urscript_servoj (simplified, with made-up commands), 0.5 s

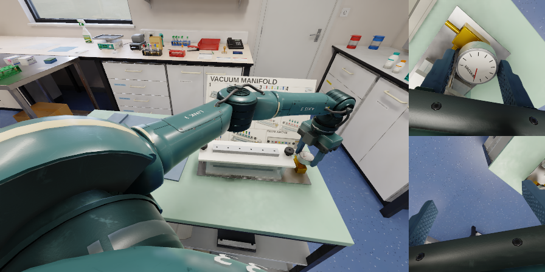R joints 150 26 -119 87 -38 97 -129, 397 -126 442, 0 0 -100, 0 100 0, 110. L joints 84 9 -90 40 -93 85 11, 622 119 81, 0 0 -100, -35 -94 0, 56. Torso joints 478. Base. Head 47 40. Camera 87 62 515, 52 56 -64, 74 -68 0
right: servoj([2.6263, 0.4485, -2.0788, 1.5270, -0.6665, 1.6942, -2.2550])
right: rq_move(0)
left: servoj([1.4602, 0.1548, -1.5700, 0.6987, -1.6257, 1.4790, 0.1868])
left: rq_move(126)
set_torso([0.478])
set_base([0.000, 0.000, 0.0000])
set_head([0.8268, 0.6993])

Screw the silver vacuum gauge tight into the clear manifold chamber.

left: servoj([1.4563, 0.1599, -1.5588, 0.7075, -1.6365, 1.4790, 1.2839])
set_head([0.8245, 0.6989])
